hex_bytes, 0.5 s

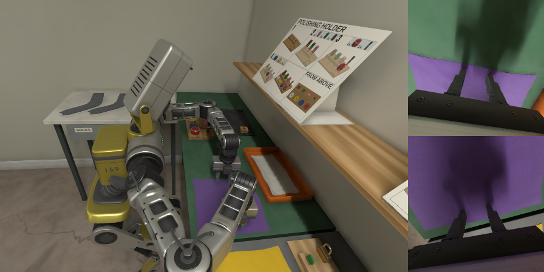R 156 647 421, 0 100 0, 100 0 6, 42. L 134 647 637, 0 100 0, 100 0 6, 42. Base. Camera 661, 4 55 83, 100 -8 0

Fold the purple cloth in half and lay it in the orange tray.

7FD80280A8008008009CE80380080880D7F280296E800800800
